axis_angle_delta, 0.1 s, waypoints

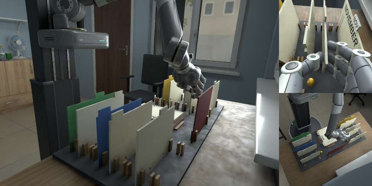R 593 260 138, 6 76 -65, 100 -5 4, 0, tips 0 -13 175, 30 10 178, 0 10 178, -30 10 177. Base. Camera 827 -574 342, -52 81 -27, 84 55 4

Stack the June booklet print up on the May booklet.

position: 0.0 -0.1 1.0; rotation: 0.94 -0.31 -0.14 0.5; gripper: 0.0; thumb: 0.0 2.6 -1.4; index: 0.0 -1.4 -0.6; middle: 0.0 -1.5 -0.6; ring: 0.0 -1.3 -0.6
